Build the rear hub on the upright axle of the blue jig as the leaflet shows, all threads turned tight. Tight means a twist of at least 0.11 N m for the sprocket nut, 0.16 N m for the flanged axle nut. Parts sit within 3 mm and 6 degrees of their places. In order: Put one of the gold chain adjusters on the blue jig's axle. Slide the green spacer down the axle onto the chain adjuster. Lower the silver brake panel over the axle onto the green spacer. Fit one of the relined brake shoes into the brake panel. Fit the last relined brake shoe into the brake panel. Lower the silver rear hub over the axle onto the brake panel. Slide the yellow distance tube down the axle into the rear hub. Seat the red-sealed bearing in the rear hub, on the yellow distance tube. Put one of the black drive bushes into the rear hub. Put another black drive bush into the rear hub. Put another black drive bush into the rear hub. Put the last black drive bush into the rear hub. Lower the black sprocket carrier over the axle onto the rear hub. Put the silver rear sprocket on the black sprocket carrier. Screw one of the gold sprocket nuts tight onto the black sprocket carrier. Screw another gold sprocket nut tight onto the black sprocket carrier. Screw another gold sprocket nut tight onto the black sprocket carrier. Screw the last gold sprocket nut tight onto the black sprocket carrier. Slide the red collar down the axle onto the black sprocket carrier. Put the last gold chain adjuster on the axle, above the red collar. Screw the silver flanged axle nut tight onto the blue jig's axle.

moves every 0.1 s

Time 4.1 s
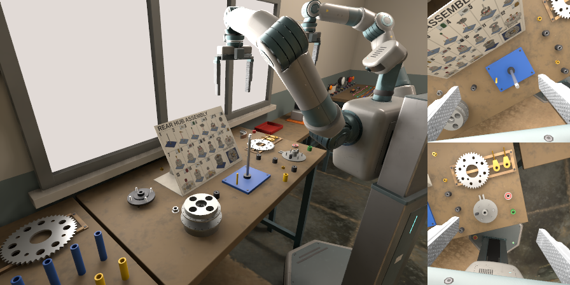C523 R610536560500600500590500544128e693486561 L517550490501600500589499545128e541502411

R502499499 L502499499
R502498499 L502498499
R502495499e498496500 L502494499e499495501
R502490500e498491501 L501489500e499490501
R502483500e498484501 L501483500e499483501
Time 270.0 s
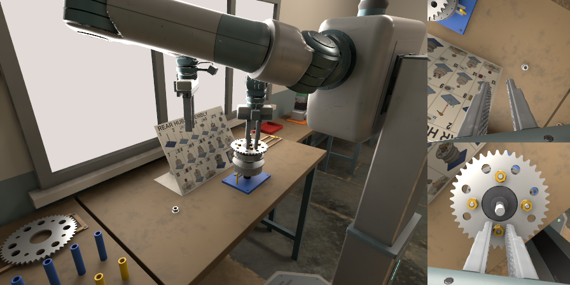C523 R536602469500600500600500507022e576533544 L477574448500600500488500401027e447487371

R501499499500423500500
R502499499500423500500
R502499500500423500500
R502499500500423500500
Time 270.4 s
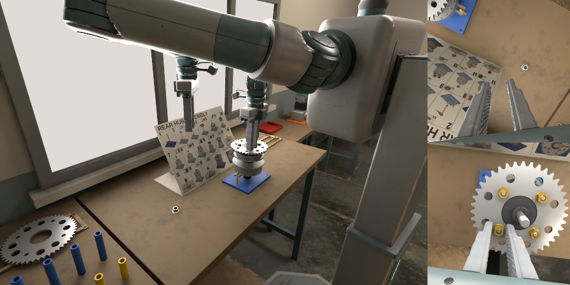C523 R536602469500600500559500581022e575527544 L477574448500600500488500401027e447487371

R502498500500423500500
R502499500500423500500
R502499500500436500500
R502499500500459500500
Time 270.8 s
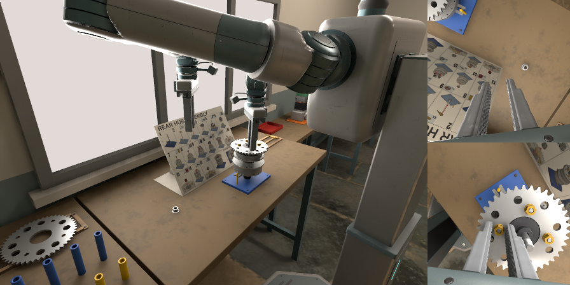C523 R537602469500600500479500598022e574521544 L477574448500600500488500401027e447487371

R501499500500481500478
hold
hold
hold
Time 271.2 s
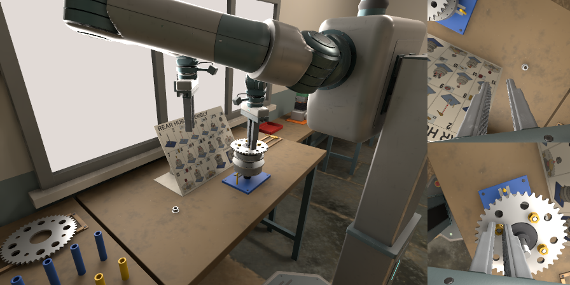C523 R537602469500600500463501593013e573520544 L477574448500600500488500401027e447487371

R501499500500513500500
R501499500500536500500
R501499500500558500500
R501499500500571500500
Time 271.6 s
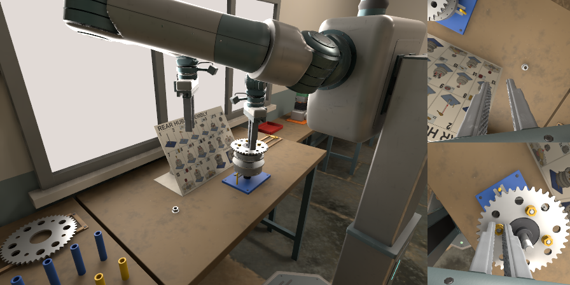C523 R537602469500600500493500600013e574522544 L477574448500600500488500401027e447487371

R501499500500575500500
R501500500500577500500
R501500500500577500500
R501500500500577500500
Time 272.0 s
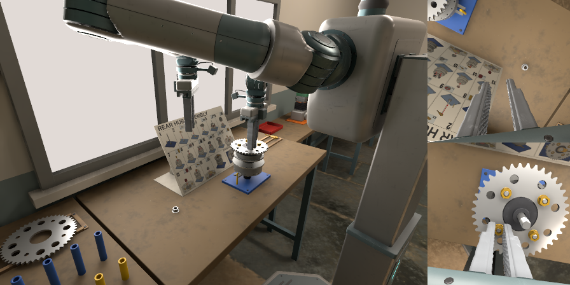C523 R536602469500600500570500571013e575528544 L477574448500600500488500401027e447487371

R501500500500577500500
R501500500500577500500
R501500501500577500500
R501500501500577500500
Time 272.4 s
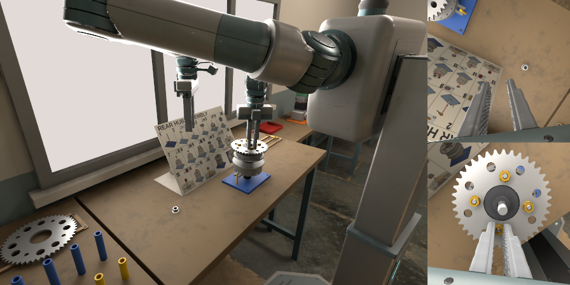C523 R536602469500600500600500492013e576535544 L477574448500600500488500401027e447487371

R501500501500577500500
R502500501500578500500
R502500501500578500500
R502500501500578500500
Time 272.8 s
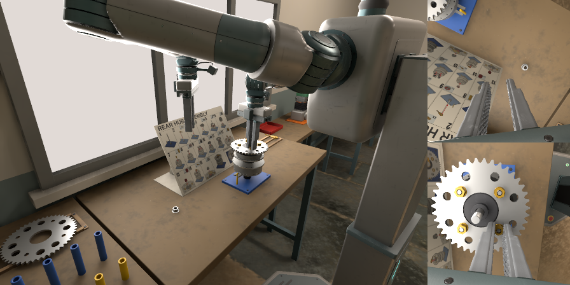C523 R536602469500600500558500418013e578542543 L477574448500600500488500401027e447487371

R502500501500577500500
R502500500500577500500
R502500500500577500500
R502500500500577500500
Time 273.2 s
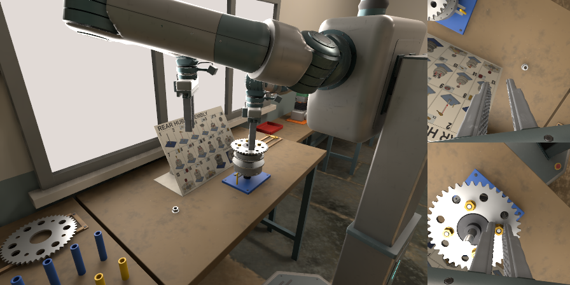C523 R536602469500600500475500403013e579550540 L477574448500600500488500401027e447487371

R502500500500577500500
R502500500500577500500
R502500500500577500500
R502500500500577499500
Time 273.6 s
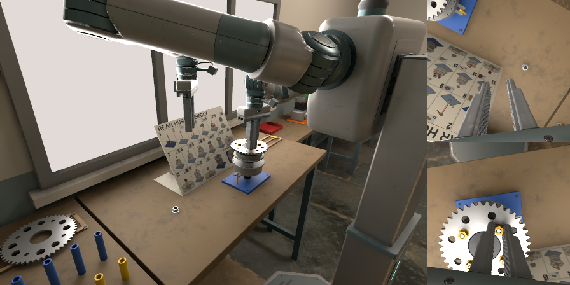C523 R536602469500600500410500457013e581559537 L477574448500600500488500401027e447487371

R502500500500564500500
R502500500500541500500
R502500500500519500500
hold
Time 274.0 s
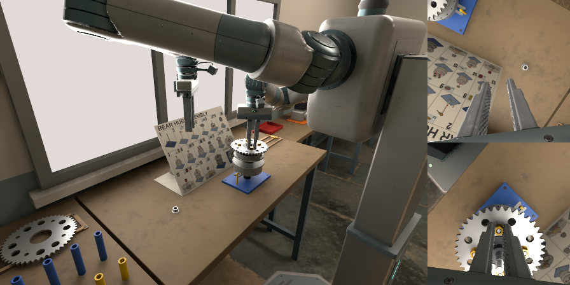C523 R536602469500600500401500512013e582566533 L477574448500600500488500401027e447487371

hold
hold
R502500500500500500510
R502500500500500500509
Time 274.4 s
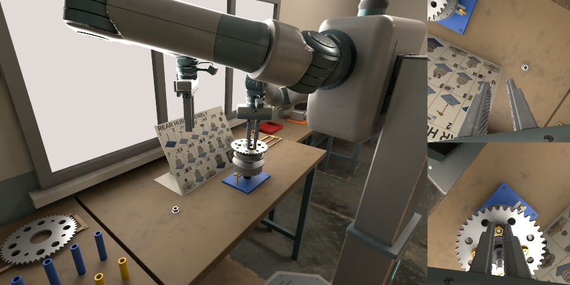C523 R537602469500600500401500514022e582566533 L477574448500600500488500401027e447487371

hold
hold
R501498499500496500500
R501498499500476500500
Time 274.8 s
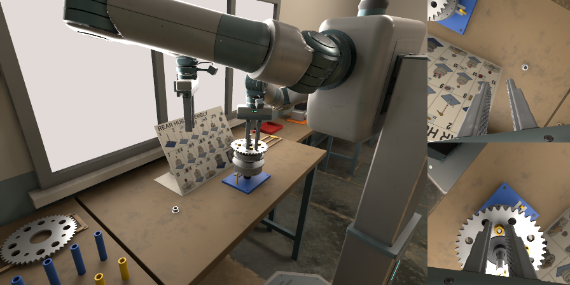C523 R537602469500600500401500511022e582566533 L477574448500600500488500401027e447487371

R501499500500452500500
R502499500500434500500
R502499500500426500500
R502499500500424500500
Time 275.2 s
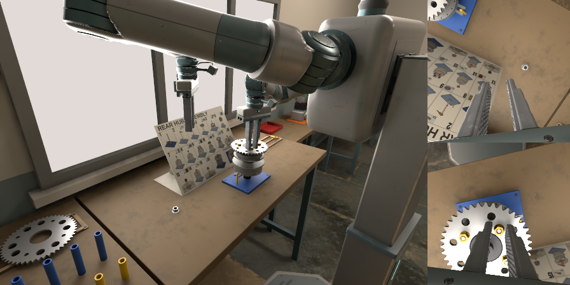C523 R537602469501600501417501444022e580558537 L477574448500600500488500401027e447487371

R501499500500423500500
R501499500500423500500
R501498500499423500500
R502498500499423500500
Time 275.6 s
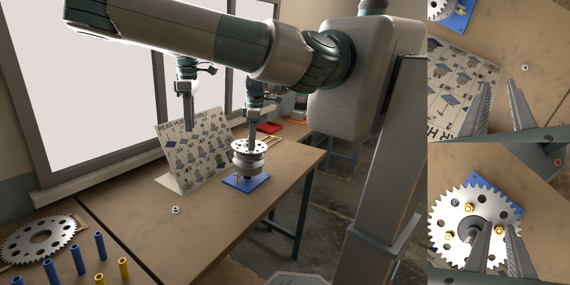C523 R536602469500600501490501401022e579549540 L477574448500600500488500401027e447487371

R502499500499423500500
R502499500500423500500
R501499499500423500500
R501499499500423500500
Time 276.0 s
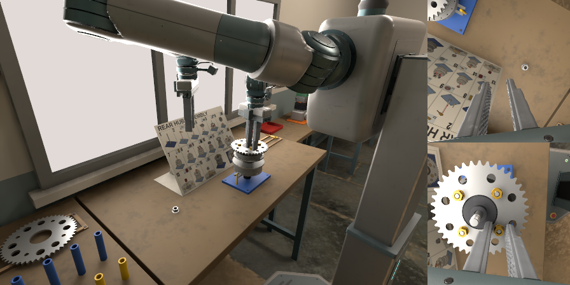C523 R536602469500600501569501428022e577541543 L477574448500600500488500401027e447487371

R501499499500423500500
R501499500500423500500
R502499500499423500500
R502499500500423500500
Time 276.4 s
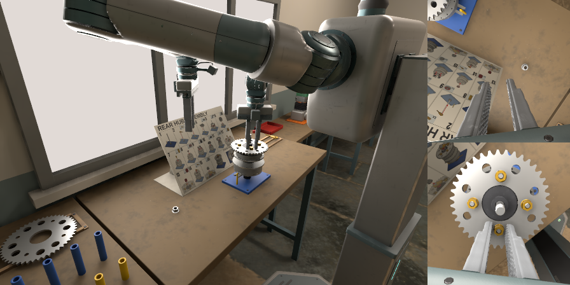C523 R536602469499600500600501507022e576534544 L477574448500600500488500401027e447487371

R502499500500422500500
R502499499500422500500
R501499499500423500500
R501499499500423500500
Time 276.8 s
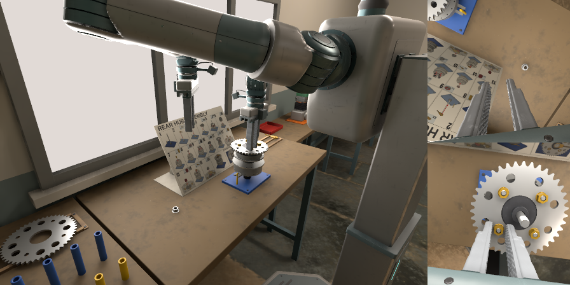C523 R536602469500600500559501581022e575527544 L477574448500600500488500401027e447487371

R501499500500423500500
R502499500500423500500
R502499500500427500500
R502499500500447500500
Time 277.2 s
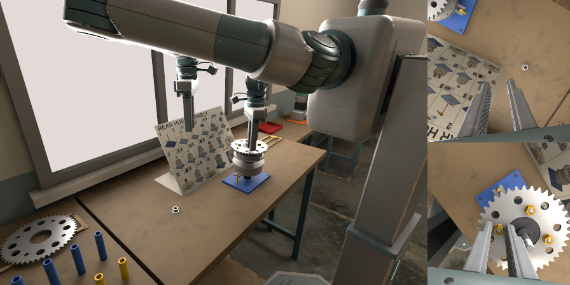C523 R537602469500600499478501598022e574522544 L477574448500600500488500401027e447487371

R502499500500470500478
hold
hold
hold
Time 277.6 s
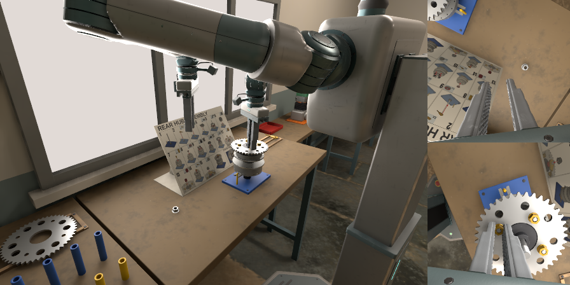C523 R537602469500600499462501593013e573520544 L477574448500600500488500401027e447487371

R501499500500504500500
R501499500500525500500
R501499500500548500500
R501499500500566500500
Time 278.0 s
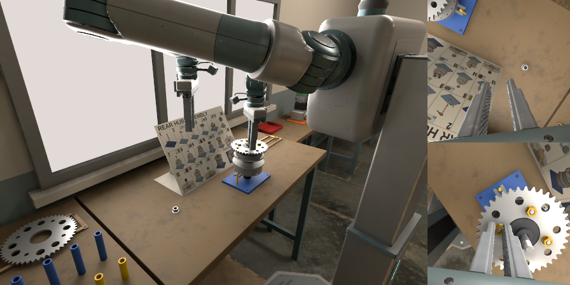C523 R537602469500600499492501600013e574521544 L477574448500600500488500401027e447487371

R501499500500574500500
R501499500500576500500
R501499500500577500500
R501499500500577500500e503515499
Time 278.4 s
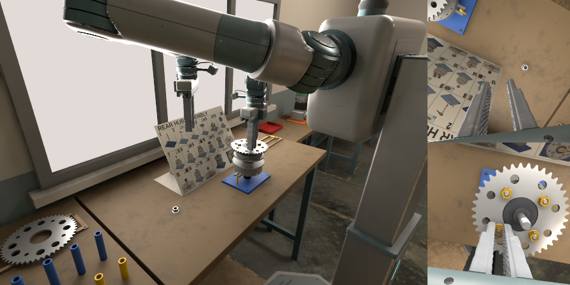C523 R536602469500600500570500571013e575527544 L477574448500600500488500401027e447487371

R501499500500577500500
R501499500500577500500
R501499500500578500500
R501499501500578500500
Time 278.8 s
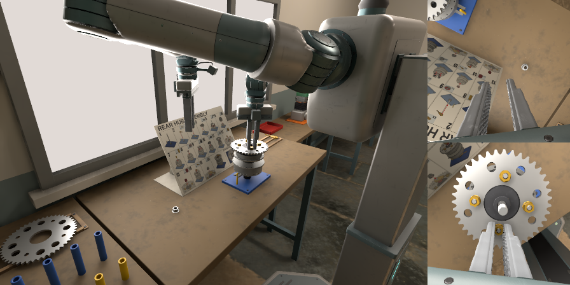C523 R536602469500600500600500492013e576533544 L477574448500600500488500401027e447486371

R502499501500577500500
R502499501500577500500
R502499501501577500500
R502499501501577500500 L502499500
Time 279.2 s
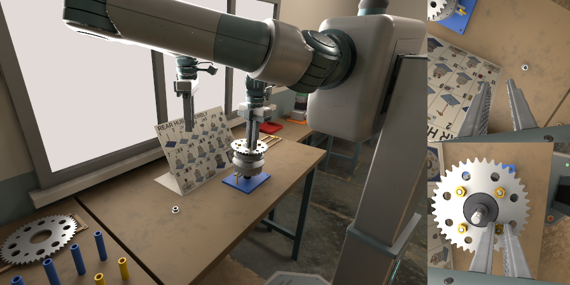C523 R536602469500600500558500419013e577540543 L477574448500600500488500401027e447486371

R502499501501577500500
R502499501500577500500
R502499500500578500500
R502499500501578500500
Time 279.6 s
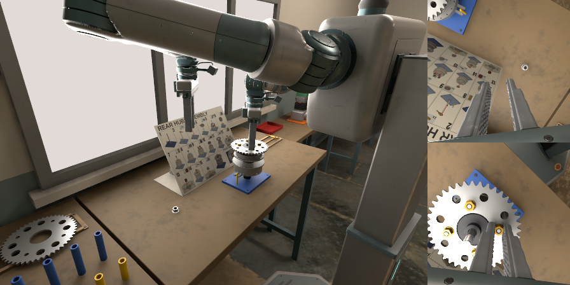C523 R536602469500600500475500403013e579548541 L477574448500600500488500401027e447486371

R502499500501577500500
R502499500501577500500
R502499500500577500500
R502499500500577500500
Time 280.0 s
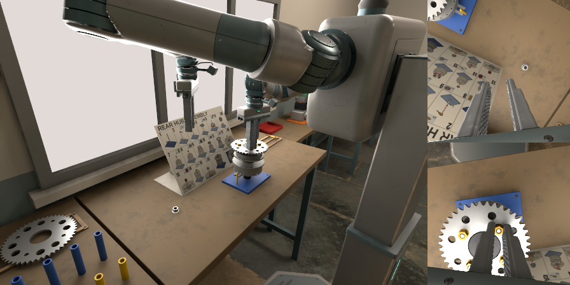C523 R536602469501600500410501457013e580557537 L477574448500600500488500401027e447486371

R502499500500573500500
R502499500500553500500
R502499500500530500500
hold
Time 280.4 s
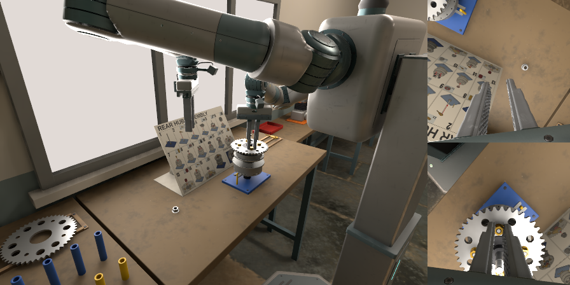C523 R536602469501600500401501512013e582564534 L477574448500600500488500401027e447486371

hold
hold
hold
R502499500500500500510
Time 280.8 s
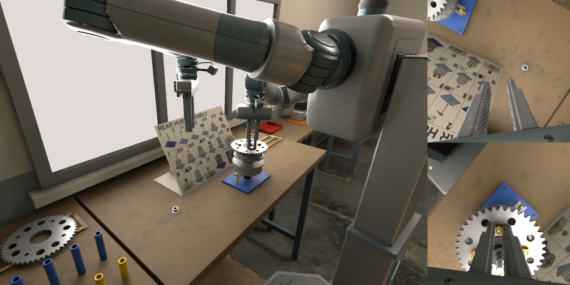C523 R536602469501600500401501514014e582564534 L477574448500600500488500401027e447486371

R502499500500500500509
hold
hold
R501499499500487500500e495480510
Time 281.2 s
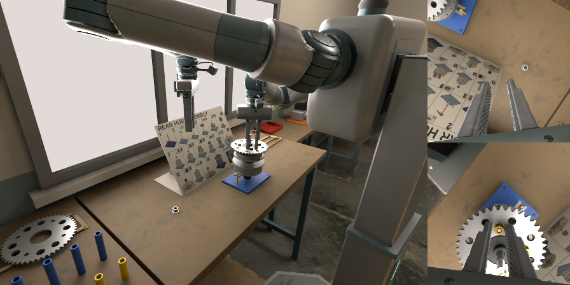C523 R537602469501600500401501514022e582564534 L477574448500600500488500401027e447486371

R501499499500465500500e488446524
R501499500500444500500e485427530
R502499501500432500500
R502499500499428500500
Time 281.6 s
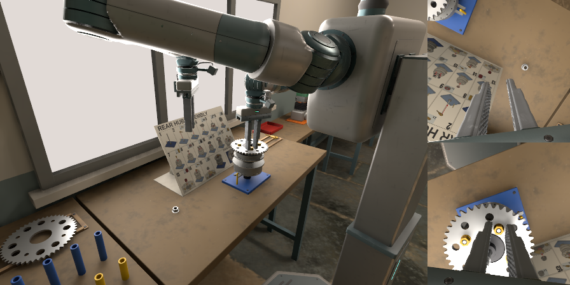C523 R536602469501600501411501455022e578546541 L477574448500600500488500401027e447487371

R502499500499426500500
R502499500499426500500e496473506
R501499500500426500500
R501499500500426500500
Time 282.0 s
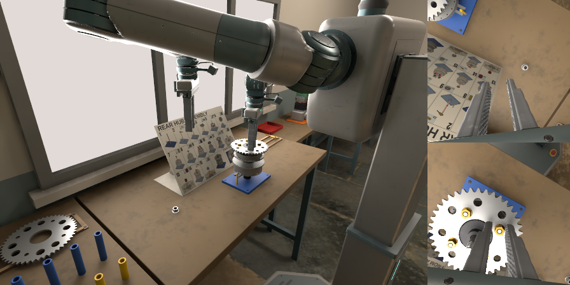C523 R537602469500600501473501404022e576537543 L477574448500600500488500401027e447487371

R501499499499426500500
R501499500499426500500
R502499500499426500500
R502499500500426500500
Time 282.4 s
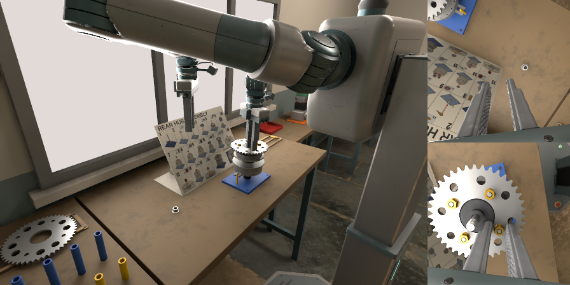C523 R536602469500600500553500415022e575531544 L477574448500600500488500401027e447487371

R502499499500426500500
R501499499500426500500
R501499499500426500500
R501499500500426500500e498481502
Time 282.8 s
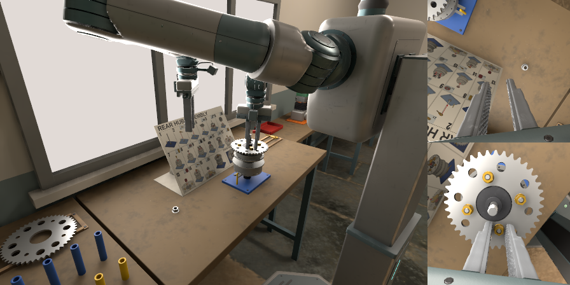C523 R536602469500600501599500483022e574525544 L477574448500600500488500401027e447487371

R502499500500426500500
R502499500500426500500
R502499499500426500500
R501499500500438500500
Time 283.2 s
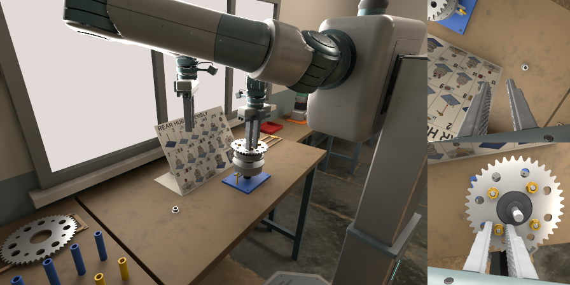C523 R536602469499600500579500562022e573520544 L477574448500600500488500401027e447487371

R501499500500461500500
R502499500500482500478
hold
hold
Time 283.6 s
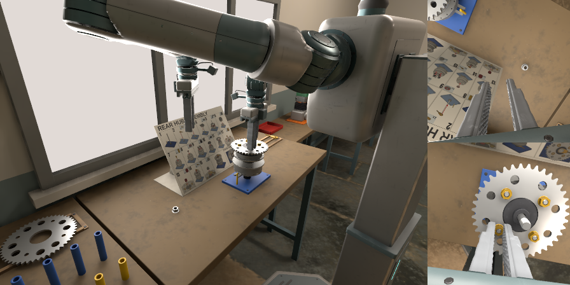C523 R536602469500600500561500579013e573518544 L477574448500600500488500401027e447487371

hold
R501499500500512500500
R501499500500535500500
R501499500500556500500e502510501
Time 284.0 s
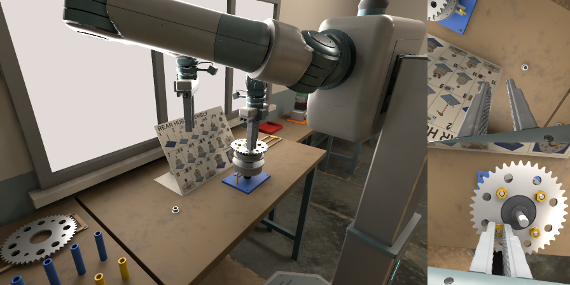C523 R536602469500600500576500565013e573518544 L477574448500600500488500401027e447487371

R501499500500568500500
R501499500500572500500
R501499500500574500500
R501499500500575501500
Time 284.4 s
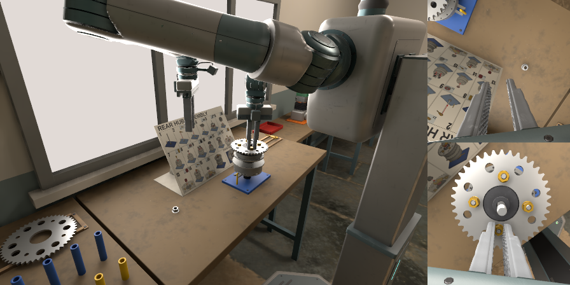C523 R536602469500600500599500490013e574523544 L477574448500600500488500401027e447487371

R502499500500575501500
R502499500500574501500
R502499500500574501500e505517501
R502499500500574501500
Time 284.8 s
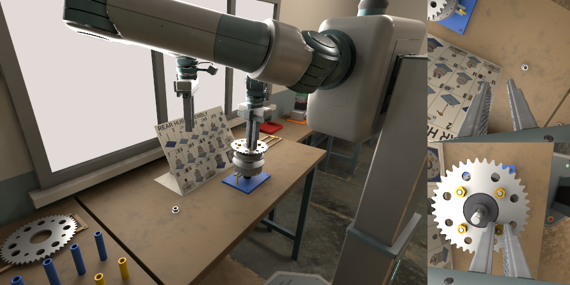C523 R536602469500600500559500419013e575529544 L477574448500600500488500401027e447487371

R502499500500574500500
R502499500500574500500
R502499500500574500500
R503499500500569500500
